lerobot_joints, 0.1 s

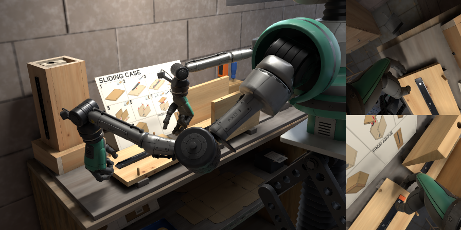R joints 80 -8 -94 53 82 -80 154, 495 153 923, 3 60 -80, -3 -80 -60, 49, tips 15 15 125, 24 79 125, 7 78 125, -10 40 66, -21 39 59. L joints 21 47 6 75 55 -103 87, 449 459 922, 12 -76 -64, 10 -63 77, 39, tips 15 -20 124, 24 -74 126, 7 -74 125, -10 -40 66, -21 -39 60. Torso joints 340. Base. Camera -333 945 1454, 66 -64 -38, -70 -71 -3
{"right_j1.pos": 79.9, "right_j2.pos": -8.0, "right_j3.pos": -94.3, "right_j4.pos": 52.5, "right_j5.pos": 81.8, "right_j6.pos": -80.3, "right_j7.pos": 154.1, "right_grip.pos": 51, "right_thumb_x.pos": 14.8, "right_thumb_y.pos": 14.7, "right_thumb_z.pos": 124.5, "right_index_x.pos": 23.7, "right_index_y.pos": 78.6, "right_index_z.pos": 125.4, "right_middle_x.pos": 6.6, "right_middle_y.pos": 78.1, "right_middle_z.pos": 125.3, "right_ring_x.pos": -9.5, "right_ring_y.pos": 40.2, "right_ring_z.pos": 65.6, "right_little_x.pos": -21.2, "right_little_y.pos": 38.7, "right_little_z.pos": 59.0, "left_j1.pos": 20.7, "left_j2.pos": 46.5, "left_j3.pos": 5.6, "left_j4.pos": 75.0, "left_j5.pos": 55.4, "left_j6.pos": -102.7, "left_j7.pos": 87.0, "left_grip.pos": 41, "left_thumb_x.pos": 15.1, "left_thumb_y.pos": -19.7, "left_thumb_z.pos": 124.0, "left_index_x.pos": 23.6, "left_index_y.pos": -74.4, "left_index_z.pos": 125.5, "left_middle_x.pos": 6.6, "left_middle_y.pos": -74.1, "left_middle_z.pos": 125.3, "left_ring_x.pos": -9.8, "left_ring_y.pos": -40.1, "left_ring_z.pos": 66.2, "left_little_x.pos": -20.9, "left_little_y.pos": -39.4, "left_little_z.pos": 59.8, "t1.pos": 340.0, "forward.pos": 0.0, "left.pos": 0.0, "turn_left.pos": 0.0}

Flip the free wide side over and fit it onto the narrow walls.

{"right_j1.pos": 79.6, "right_j2.pos": -8.2, "right_j3.pos": -94.5, "right_j4.pos": 52.2, "right_j5.pos": 81.6, "right_j6.pos": -80.1, "right_j7.pos": 154.1, "right_grip.pos": 50, "right_thumb_x.pos": 14.9, "right_thumb_y.pos": 14.2, "right_thumb_z.pos": 124.5, "right_index_x.pos": 23.7, "right_index_y.pos": 78.7, "right_index_z.pos": 125.3, "right_middle_x.pos": 6.6, "right_middle_y.pos": 78.5, "right_middle_z.pos": 125.2, "right_ring_x.pos": -9.6, "right_ring_y.pos": 40.2, "right_ring_z.pos": 65.5, "right_little_x.pos": -20.9, "right_little_y.pos": 38.7, "right_little_z.pos": 58.5, "left_j1.pos": 20.5, "left_j2.pos": 46.3, "left_j3.pos": 5.6, "left_j4.pos": 74.8, "left_j5.pos": 55.3, "left_j6.pos": -102.4, "left_j7.pos": 86.9, "left_grip.pos": 41, "left_thumb_x.pos": 15.1, "left_thumb_y.pos": -19.1, "left_thumb_z.pos": 124.1, "left_index_x.pos": 23.7, "left_index_y.pos": -73.9, "left_index_z.pos": 125.6, "left_middle_x.pos": 6.5, "left_middle_y.pos": -74.2, "left_middle_z.pos": 125.4, "left_ring_x.pos": -9.8, "left_ring_y.pos": -40.2, "left_ring_z.pos": 66.2, "left_little_x.pos": -20.6, "left_little_y.pos": -39.4, "left_little_z.pos": 59.9, "t1.pos": 340.0, "forward.pos": 0.0, "left.pos": 0.0, "turn_left.pos": 0.0}
